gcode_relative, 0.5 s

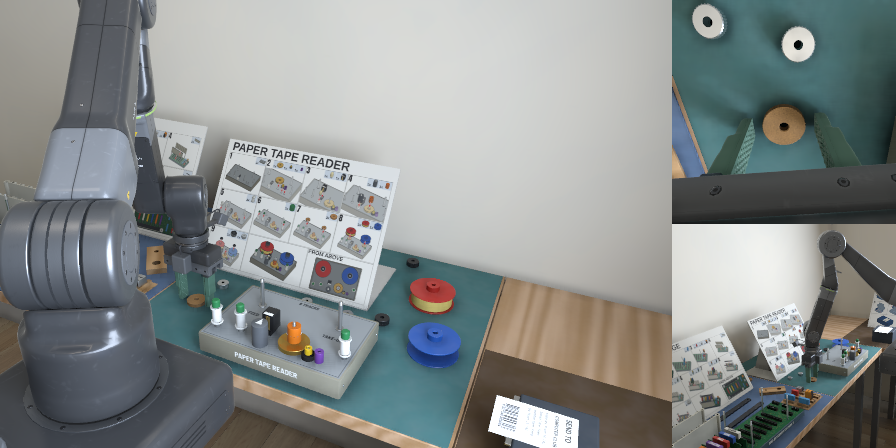R 452 170 758, -1 -1 -100, 0 -100 1, 56. Base. Camera -298 -470 1389, 82 36 -43, 42 -91 4

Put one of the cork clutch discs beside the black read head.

G91 G1 X-0.2 Y-0.5 Z-1.2 A0.1 B-0.1 C0.0 S28.8
